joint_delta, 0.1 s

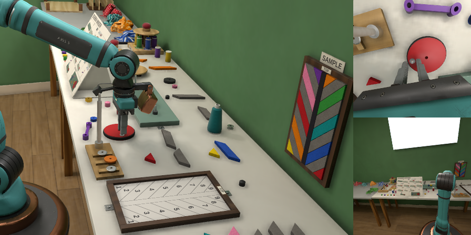R joints 41 -13 123 0 70 -25, 394 -294 40, 0 0 -100, 28 96 0, 23. Base. Camera -290 -1436 690, 57 71 -41, 80 -59 8

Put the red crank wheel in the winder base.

R499503509500488501500 B500500500
